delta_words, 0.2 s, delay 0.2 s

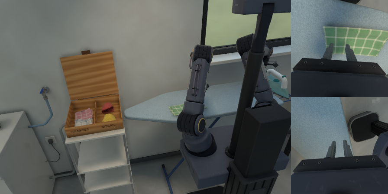R 670 704 1201, -9 100 -2, -5 -2 -100, 22. L 304 799 1209, -2 100 0, -97 -2 -26, 36. Base. Camera 1745, -4 53 85, 100 7 0

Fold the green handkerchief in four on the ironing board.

R right 0 L right 35 down 15 away 8 cw 1 tipleft 1 B500500500
